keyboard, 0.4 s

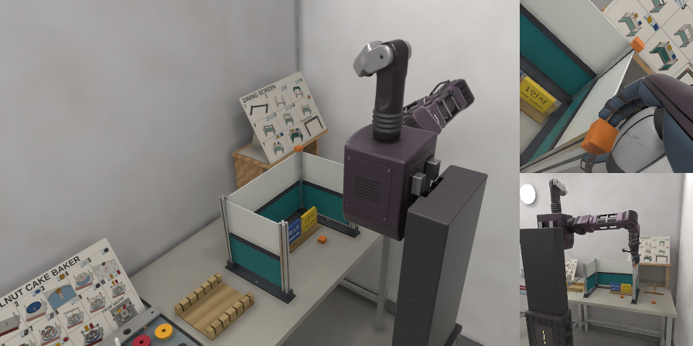R 306 824 1466, -2 100 4, -76 -4 65, 39, tips 13 13 104, 18 65 106, 3 65 105, -11 65 102, -23 67 92. Base. Camera 1157, -3 50 87, 100 7 0

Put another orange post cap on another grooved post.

> d15 r24 s9 k2
